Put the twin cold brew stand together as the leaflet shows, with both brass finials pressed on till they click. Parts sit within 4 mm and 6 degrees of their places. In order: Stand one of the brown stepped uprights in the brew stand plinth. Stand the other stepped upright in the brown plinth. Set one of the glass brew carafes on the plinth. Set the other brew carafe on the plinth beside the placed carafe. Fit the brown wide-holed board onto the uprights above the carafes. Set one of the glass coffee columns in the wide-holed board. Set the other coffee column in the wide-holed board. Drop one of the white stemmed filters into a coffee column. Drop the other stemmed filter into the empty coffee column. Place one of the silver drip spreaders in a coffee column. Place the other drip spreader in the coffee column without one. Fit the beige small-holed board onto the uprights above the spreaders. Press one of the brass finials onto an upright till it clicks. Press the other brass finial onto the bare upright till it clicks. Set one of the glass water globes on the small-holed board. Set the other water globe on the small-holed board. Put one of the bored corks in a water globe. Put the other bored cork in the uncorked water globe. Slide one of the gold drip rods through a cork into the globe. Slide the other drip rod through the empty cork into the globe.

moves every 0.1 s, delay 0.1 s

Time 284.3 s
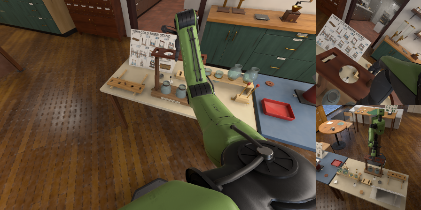C552 R529589407499600502526498596083t519500624i522603625m504593626r490540566e541586327 E475552

R500502500
R500505500
R499507499501501500500
R499507499
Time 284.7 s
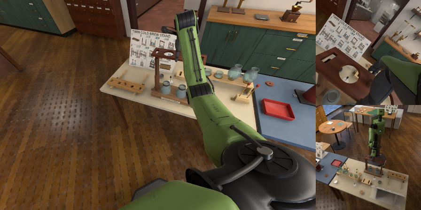C552 R529590407500600502526499596083t519500624i522603625m504593626r490540566e541587327 E475552

R499506500
R500506500500501500500
R500507499
R500506499
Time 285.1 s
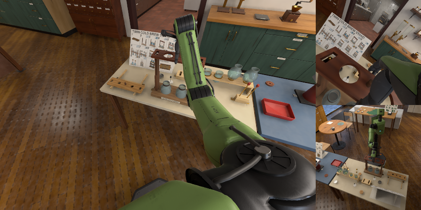C552 R529594407499600502528498596083t519500624i522604625m504593626r490540566e541589326 E475552

R500503500
hold
hold
hold
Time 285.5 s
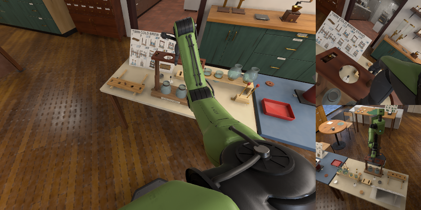C552 R529595407499600502528498596083t519500624i522604625m504593626r490540566e541590325 E475552

R499508499
R499516499
R499522500
R500523500
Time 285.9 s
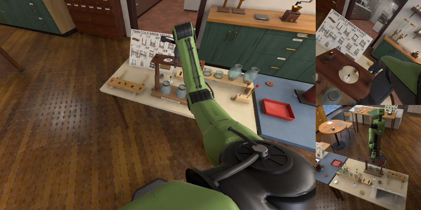C552 R528601407499600503528498596084t519500624i522604625m504593626r490540566e542593324 E475552

R500524500
R500524500500500500500
R500524499
R500524499
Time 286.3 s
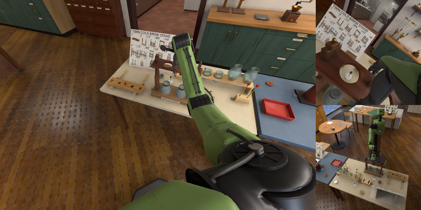C552 R528611407500600502528498596084t518500624i522604625m505593626r490540566e543598320 E475552

R500523500
R500524500
R500522500
R500520499
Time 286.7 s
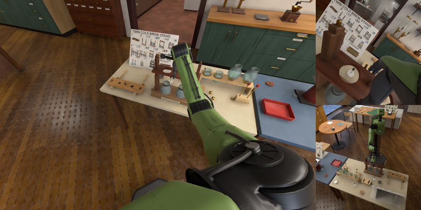C552 R528622407499600502528498596084t518500624i522604625m505593626r490540566e544602317 E475552

R500514500
R500510499
R500504500
hold
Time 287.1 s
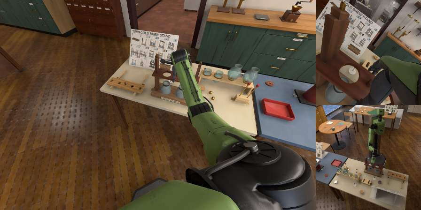C552 R528626407499600502528498596084t518500624i522604625m505593626r490540566e544604316 E475552

hold
R500500500t498502500i500501500m500499500
Rt499501500
Rt500499500m500501500
Rt500499500i500501499m500501500
Rt500497500i500501500m500503500
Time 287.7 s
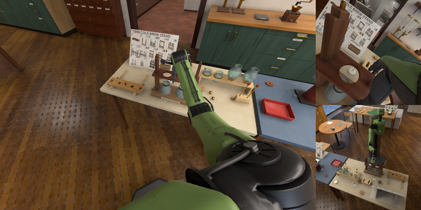C552 R529626407499600502528498596087t518498624i522605625m504595626r490540566e544603316 E475552

Rt500496500m500504500
Rt499492500i501501500m501508500
Rt498494500
Ri502500500
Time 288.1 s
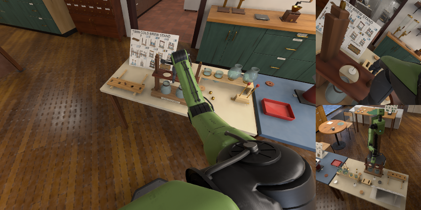C552 R529626407499600502528498596096t518491624i522606624m505601626r490540566e544603316 E475552

Rt498500500i501497501m501501499
hold
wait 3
R500499500
R500492500
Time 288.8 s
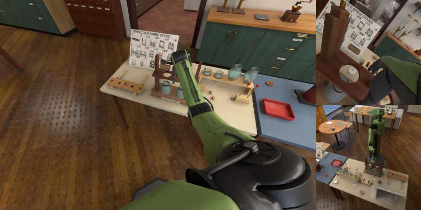C552 R529626407499600502528498596096t515490624i523603625m506603625r490540566e544603316 E475552

R500483500
R499475500500501500500
R499471500
R500473500
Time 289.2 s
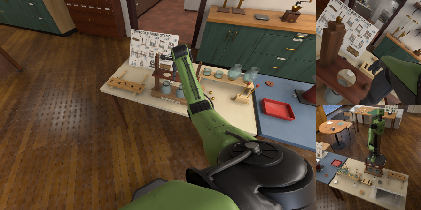C552 R528617407499600502529498596096t515490624i523603625m506603625r490540566e543600319 E475552

R501479500
R500488500
hold
hold
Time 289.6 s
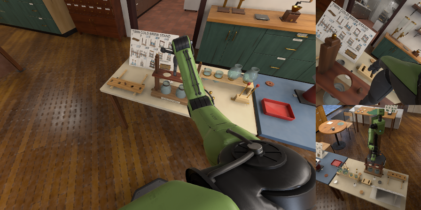C552 R529611407499600502529498596096t515490624i523603625m506603625r490540566e543598320 E475552

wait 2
B501500499
B507500493
B519500481
R500501501 B533499463
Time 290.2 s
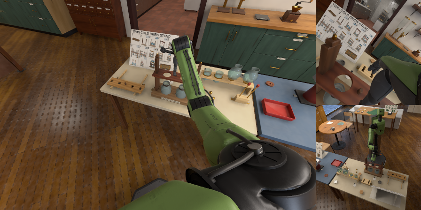C552 R528611408499600503529498596096t515490624i523603625m506603625r490540566e542598323 E475552

R500503503 B544497444
R502503503 B554496433
R502501501 B561494428
R500500501500501500500 B565494426
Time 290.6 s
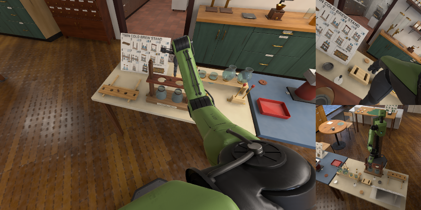C552 R529611407500600502529498596096t515490624i523603625m506603625r490540566e545598323 E475552

B565493429
R500500500500500500500 B562494435
B555494443
B545495455
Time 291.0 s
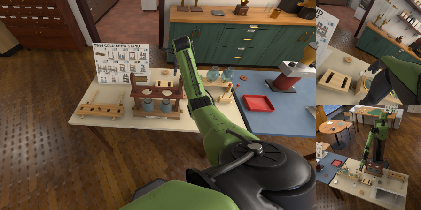C552 R529612407500600502529498596096t515490624i523603625m506603625r490540566e544598320 E475552

R500499498 B533496468
R499498498 B520497485
R498498498
hold
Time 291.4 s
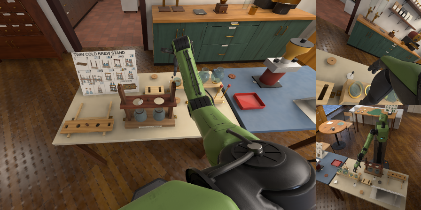C552 R529612407499600502529498596096t515490624i523603625m506603625r490540566e543598320 E475552

hold
R501499499500500500500
hold
hold
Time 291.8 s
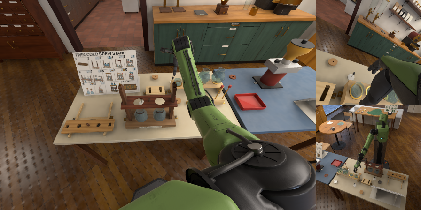C552 R529611407499600502529498596096t515490624i523603625m506603625r490540566e543598321 E475552

hold
R504505506t500502500i500497500m500497500 B500500500
R508514514499501500500t500511500i500488500m500488500
R513526520t500509501i500492501m500499501
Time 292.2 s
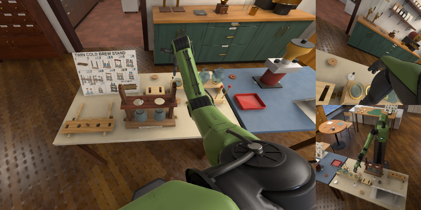C552 R530613409499600502529498596095t515492624i523601625m506602625r490540566e543597322 E475552

R514534521499500499500t500513502i500495501m500494501r500500499
R512540515t499503500i500498500m500496500r500500501
R508540509t500513500i500494500m500492499r500500499
R504534503500500500500t501528497i499486500m500486499r500500498
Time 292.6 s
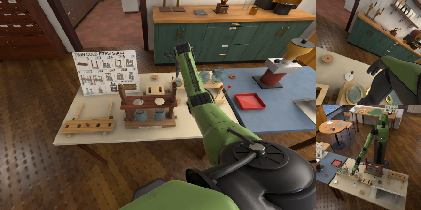C552 R535627416500600500529500596074t515504625i523592626m506593626r490540566e543596322 E475552

R502523501t500497499i500500499m500499500r500501500
R501512499i501504499r500500501
hold
hold
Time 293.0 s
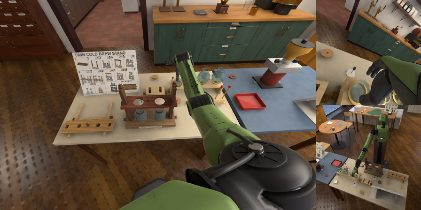C552 R535636417500600500529500596069t515506625i523590625m506590625r490540566e543597321 E475552

hold
R500510500500499500500
R500520500500498500500
R499523500
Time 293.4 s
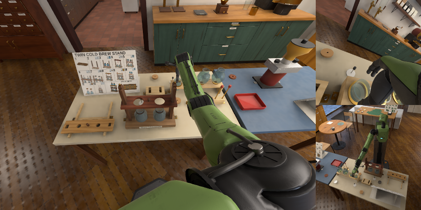C552 R536639417500600500528500596074t515503624i524591625m506591625r490540566e543598321 E475552

R500517500500499500500
R500509500
R500503500
hold
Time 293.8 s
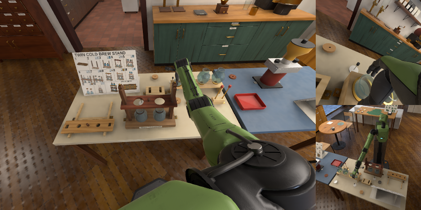C552 R535645417500600500527500596074t515503624i524591625m506591625r490540566e542598320 E475552

hold
Rt500507500i500494500m500495500
hold
Ri500494500m500495500
Rt500505500i500494500m500495500
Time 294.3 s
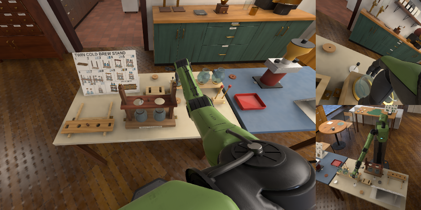C552 R535645417500600500527500596062t515509624i524585625m506586625r490540566e542598320 E475552

Rt500505500i500494500m500495500
Rt500505500i500495500m500495500
Rt500504500i500495500m500495500
Rt500499500i500495500m500495500
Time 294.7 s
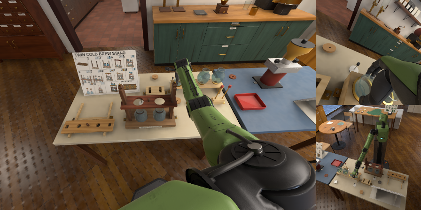C552 R535645417500600500527500596052t515513624i524579625m506580625r490540566e542598320 E475552

Ri500501500m500495500
Rt500504500i499499500m500499500
Rt501512499i499497500m500498499r500500498
Rt501517498i499493499m500496498r500500497
Rm500494498
